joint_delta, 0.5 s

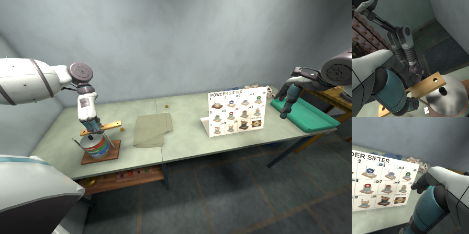R joints 86 49 -52 110 -128 89 -132, 751 -225 340, 0 0 -100, 100 0 0, 119, tips 21 -14 152, 30 130 154, 6 130 155. L joints 83 98 -74 112 122 -96 -121, 361 547 223, 2 -1 -100, 69 73 0, 27, tips 22 -31 153, 30 -78 155, 6 -80 155. Torso joints 501. Base. Head 25 45. Camera 176 34 672, 65 30 -70, 42 -91 0

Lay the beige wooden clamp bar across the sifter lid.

R501499499498499501499500t500500500 L488567469518450464346485t502486497i500510497m500504499 B500500500
